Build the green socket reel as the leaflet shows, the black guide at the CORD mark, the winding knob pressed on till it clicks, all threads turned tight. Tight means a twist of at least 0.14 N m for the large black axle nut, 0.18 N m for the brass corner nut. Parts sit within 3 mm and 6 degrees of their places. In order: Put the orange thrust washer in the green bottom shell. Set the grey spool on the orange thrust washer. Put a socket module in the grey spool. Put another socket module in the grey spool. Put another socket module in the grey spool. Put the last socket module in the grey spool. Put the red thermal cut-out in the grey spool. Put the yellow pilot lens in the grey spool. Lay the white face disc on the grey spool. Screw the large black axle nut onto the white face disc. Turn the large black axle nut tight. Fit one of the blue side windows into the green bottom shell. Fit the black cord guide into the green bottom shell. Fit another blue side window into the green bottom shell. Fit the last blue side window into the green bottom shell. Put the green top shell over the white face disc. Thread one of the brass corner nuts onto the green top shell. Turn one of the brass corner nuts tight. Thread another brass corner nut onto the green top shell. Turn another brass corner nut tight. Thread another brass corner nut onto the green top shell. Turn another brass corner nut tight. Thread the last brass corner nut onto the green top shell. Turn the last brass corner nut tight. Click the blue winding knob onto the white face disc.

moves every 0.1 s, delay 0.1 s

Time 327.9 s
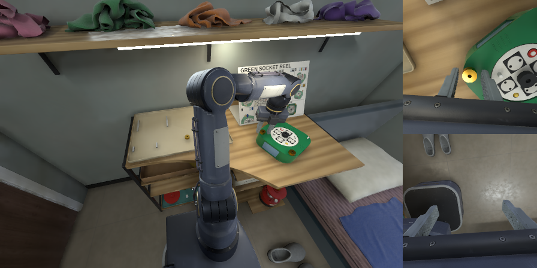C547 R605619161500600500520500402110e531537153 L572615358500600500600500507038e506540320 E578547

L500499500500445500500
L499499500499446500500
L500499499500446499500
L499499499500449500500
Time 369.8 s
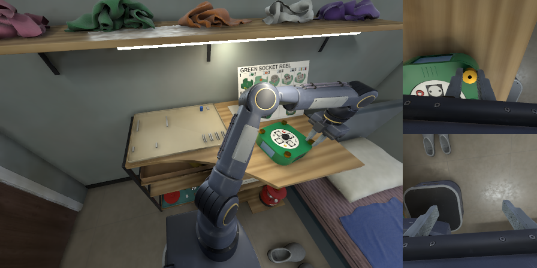C547 R605619161500600500520500402110e531537152 L621615342501600500508500400023e542557336 E578547

L498501500501557501500
L498501501501557501500
L498501501501558501500
L498501501501557500500e501510509
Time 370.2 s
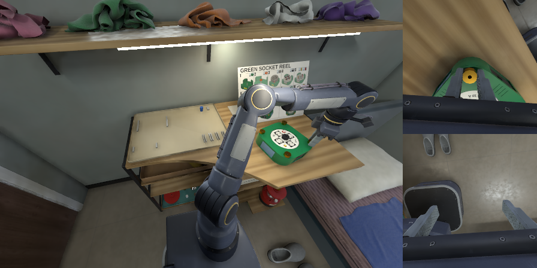C547 R605620161500600500520500402110e531537153 L621615342500600500432500427023e542560339 E578547

L498501501501556500500
L498501501501556500500
L499501501501556500500
L499501502501557500500
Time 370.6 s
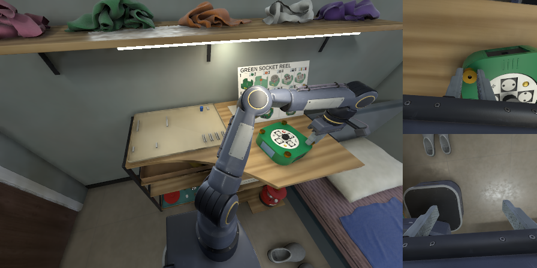C547 R605619161500600500520500402110e531537153 L621615342500600500400500498023e542564342 E578547

L499501502501557500500e502511508
L499501502501557500500
L499501501501556500500
L500501501501556500500
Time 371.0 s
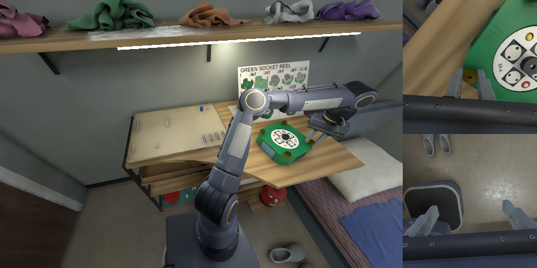C547 R605619161500600500520500402110e531537153 L620615342500600500423500564023e543567344 E578547

L500501501501553500500e502510507
L500501501500535500500
hold
hold
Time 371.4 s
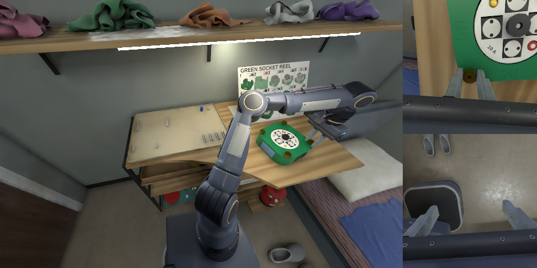C547 R605620161500600500520500402110e531537153 L620615342500600500473500596023e544570346 E578547

hold
L500501500501500499515
hold
hold
L500501500500499500500
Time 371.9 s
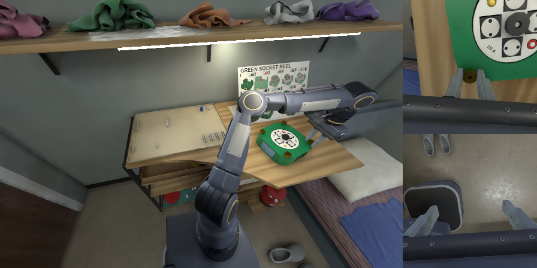C547 R605620161500600500520500402110e531537153 L621616342500600500474500596031e543570346 E578547

hold
hold
L499499500500488500500
L499499500500468500500
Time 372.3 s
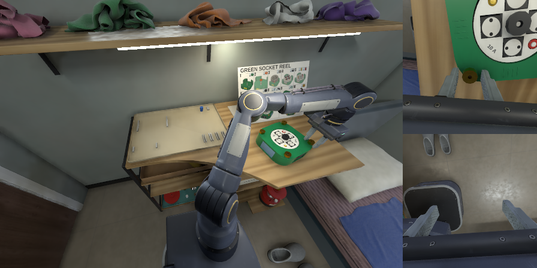C547 R605620161500600500520500402110e531537152 L621616342500600500468500595038e543570346 E578547

L499498499500452500500
L499497499500445500500e499493495
L499497500500445499500
L499499500500445499500
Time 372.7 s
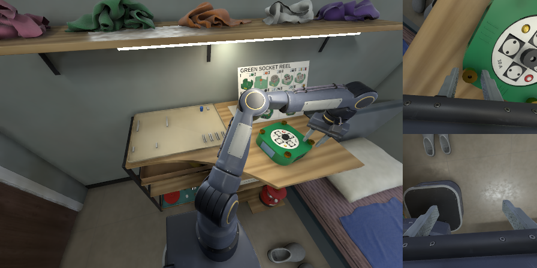C547 R605620161500600500520500402110e531537152 L621615342500600500412500548038e543567344 E578547

L499499499500447500500
L499499499500447500500e501494494
L499499500500445500500
L499499500500446500500
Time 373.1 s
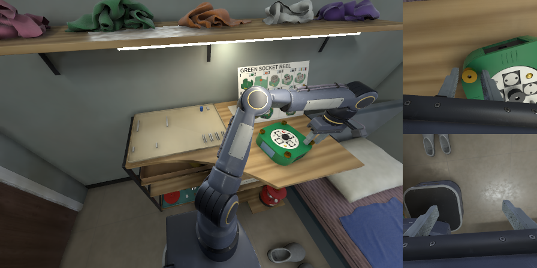C547 R605619161500600500520500402110e531537152 L620615342500600501404500473038e542563341 E578547

L500498499500446499500
L499499500500445499500e500494495
L499499500499445500500
L499500500499446500500
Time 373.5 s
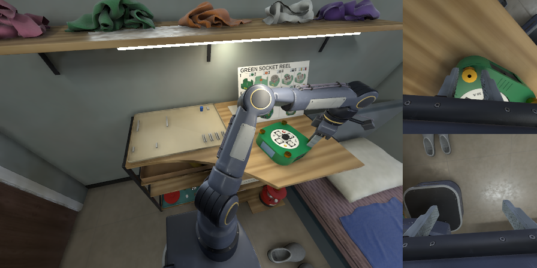C547 R605619161500600500520500402110e531537152 L620615342500600500451500413038e542560339 E578547

L500500499500446500500
L499499499500445500500
L499499500500446500500e500495495
L499499500500446499500
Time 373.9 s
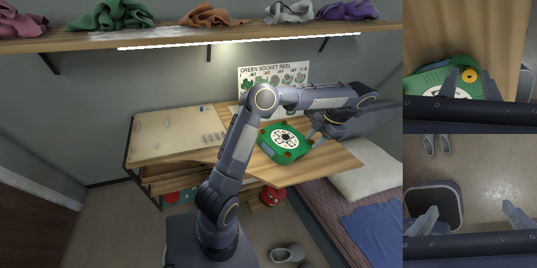C547 R605620161500600500520500402110e531537153 L620615342500600500526500403038e543557335 E578547

L499500500500445499500
L499499500500445500500
L499499500500446500500
L500499499500445500500e501497495
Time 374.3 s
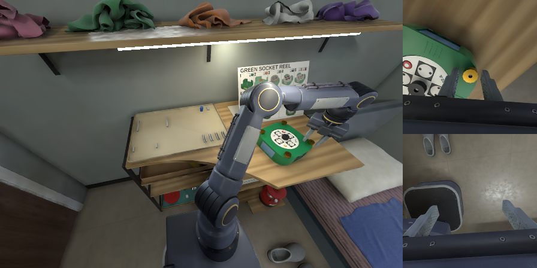C547 R605620161500600500520500402110e531537153 L620615342500600500581500441038e543555333 E578547

L499499499500445499500
L499499500500445499500
L499499500500445500500
L499499500499447500500
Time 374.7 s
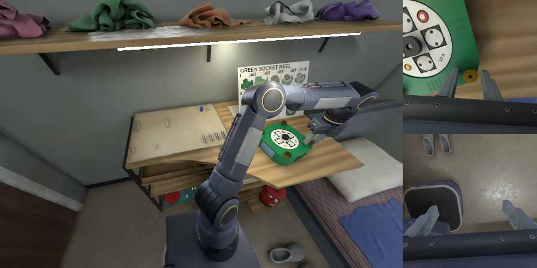C547 R605620161500600500520500402110e531537153 L620615342500600501596500527038e543553329 E578547

L499499500500447499500
L499499500500445499500e500497495
L499499499500457500500
L499500500500478500500
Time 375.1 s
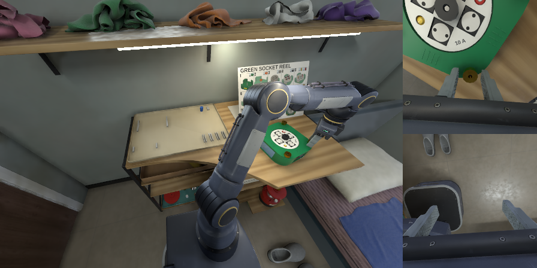C547 R605620161500600500520500402110e531537153 L620615342500600500555500584038e544551327 E578547

hold
hold
L499499500500501500462
hold
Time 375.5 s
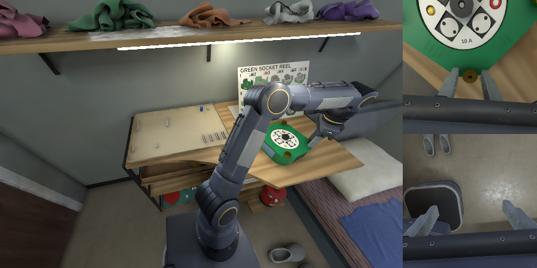C547 R605620161500600500520500402110e531537153 L620615342500600500550500586038e544551327 E578547

hold
hold
hold
hold
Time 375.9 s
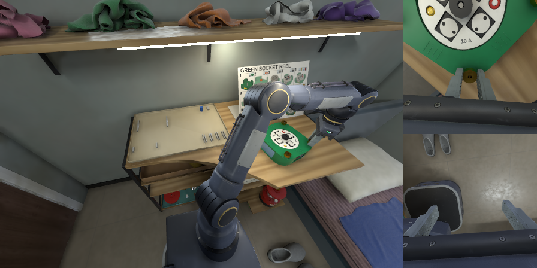C547 R605620161500600500520500402110e531537153 L620615342500600500550500586023e544551327 E578547

hold
hold
L500500499500512500500
L500500499500532500500
L499501499500548500500
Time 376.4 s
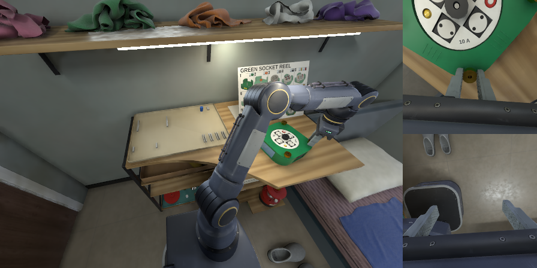C547 R605620161500600500520500402110e531537152 L621615342500600500567500574023e544551327 E578547

L499501499500554500500
L499501499500555500500e499507509
L499502499500555500500
L499502499500555500500
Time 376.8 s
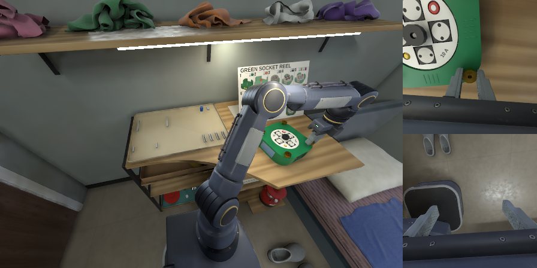C547 R605619161500600500520500402110e531537152 L621615342500600500600500507023e543553330 E578547

L499502499500555500500
L499502499500554500500
L499502499500555500500e499507510
L498502499501555500500
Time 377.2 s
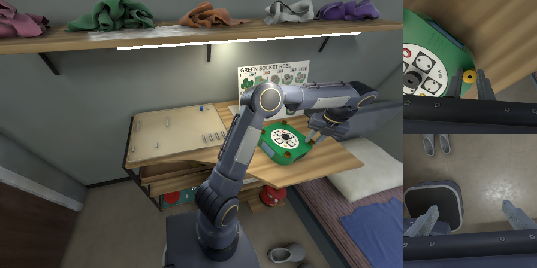C547 R605619161500600500520500402110e531537153 L621615342501600500576500434023e543555333 E578547

L498502499501555500500
L498502500500555501500
L498502500500555501500e501509509
L498502500501555501500
